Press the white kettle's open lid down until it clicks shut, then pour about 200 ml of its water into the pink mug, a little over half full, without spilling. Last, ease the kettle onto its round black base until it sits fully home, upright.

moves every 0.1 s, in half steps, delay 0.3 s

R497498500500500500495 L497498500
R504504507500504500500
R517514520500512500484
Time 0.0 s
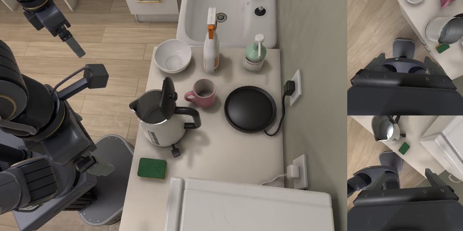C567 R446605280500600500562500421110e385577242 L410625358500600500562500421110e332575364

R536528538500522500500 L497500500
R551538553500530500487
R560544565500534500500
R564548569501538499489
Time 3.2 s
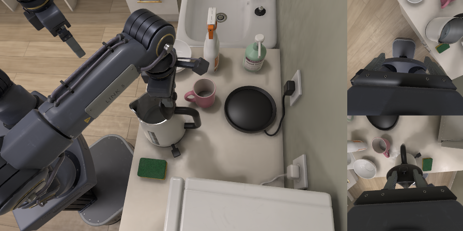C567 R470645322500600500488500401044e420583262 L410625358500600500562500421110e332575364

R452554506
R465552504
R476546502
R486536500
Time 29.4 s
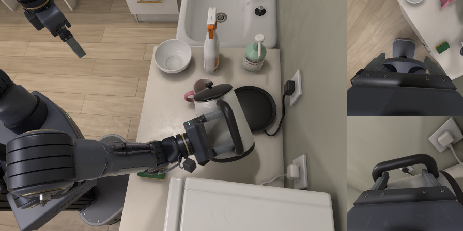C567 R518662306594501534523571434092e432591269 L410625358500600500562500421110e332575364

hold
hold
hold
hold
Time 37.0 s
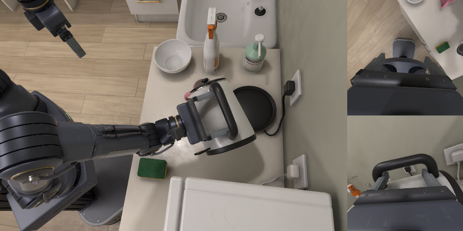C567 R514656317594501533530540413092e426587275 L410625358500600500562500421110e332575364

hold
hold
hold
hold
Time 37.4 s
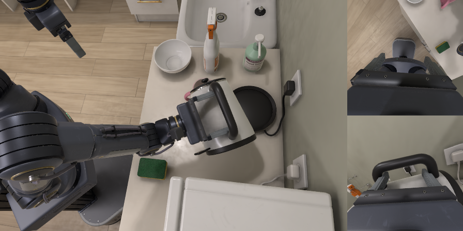C567 R514656317594501533530540413092e427587275 L410625358500600500562500421110e332575364

hold
hold
hold
hold
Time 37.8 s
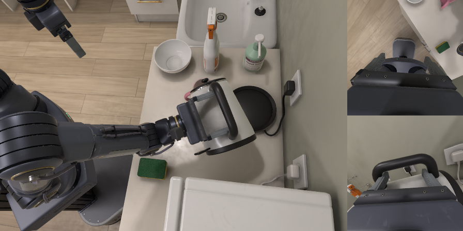C567 R514656317594501533530540413092e427587275 L410625358500600500562500421110e332575364

hold
hold
hold
hold
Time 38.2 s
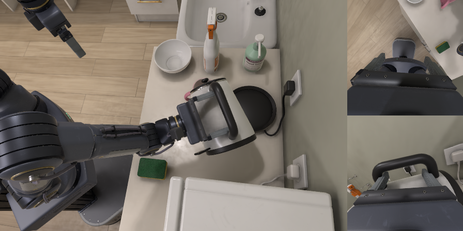C567 R514656317594501533530540413092e427587275 L410625358500600500562500421110e332575364

hold
hold
hold
hold
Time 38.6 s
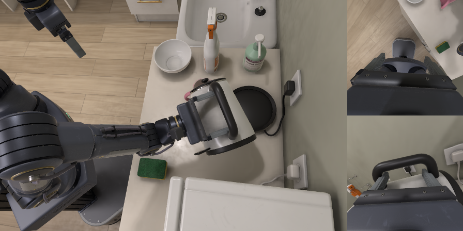C567 R514656317594501533530540413092e427587275 L410625358500600500562500421110e332575364

hold
hold
hold
hold
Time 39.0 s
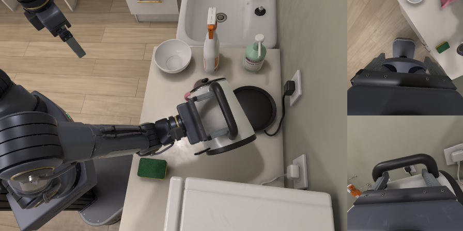C567 R514656317594501533530540413092e427587275 L410625358500600500562500421110e332575364

R499502493507500499500
R503512483517500503500
R507520470525500508500
R510516465533500510500
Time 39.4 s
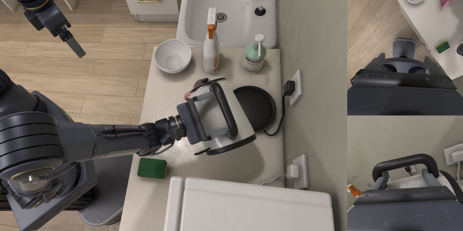C567 R514656317594500533530540414092e427588275 L410625358500600500562500421110e332575364

R510506462535500510500
R510494467535502510500
R513478479535502510500
R516468496534502511500
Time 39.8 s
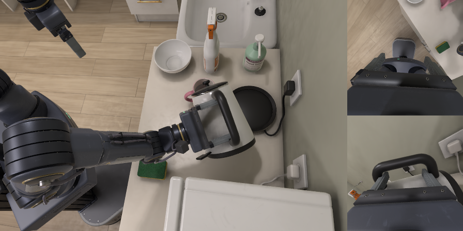C567 R516662311594500534527559424092e432591272 L410625358500600500562500421110e332575364

R523460506537504511500
R526464514537506511500
R531478517538506510500
R535498518538504510500
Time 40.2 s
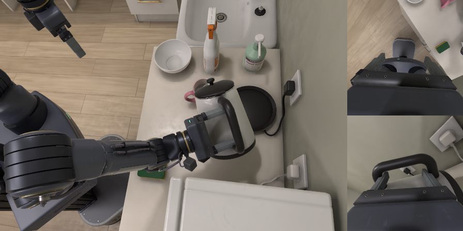C567 R520658307595500532519581444092e430590268 L410625358500600500562500421110e332575364

R540522520538504510500
R545538520540506508500
R547548521540506508500
R550552521540506508500
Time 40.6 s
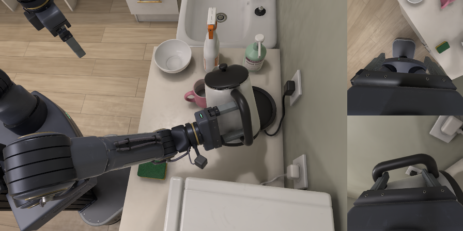C567 R529658311596500528510594467092e435594269 L410625358500600500562500421110e332575364

R547554521540506511500
R545552520538506510500
R534540517533504507500e533552518
R523524511525502506500
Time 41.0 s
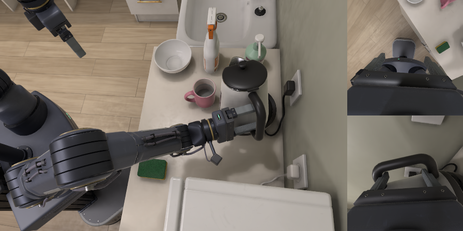C567 R540670316597499523503600492092e446607274 L410625358500600500562500421110e332575364

R510506507
hold
hold
hold
